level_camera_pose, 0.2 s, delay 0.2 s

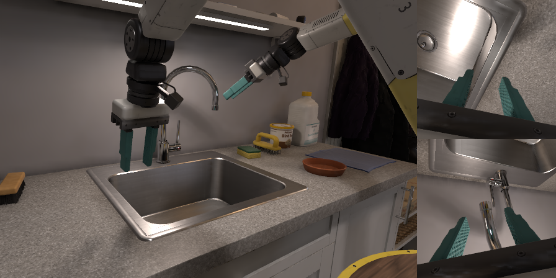R 80 50 984, -71 65 29, -37 0 -93, 60. L -156 187 592, -16 97 20, -71 2 -70, 44. Camera 484, 1 21 98, 100 -3 0
R520512496429565529463500407060 L461547398484597520429502430044

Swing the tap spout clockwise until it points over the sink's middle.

L459544393484598514434500424044
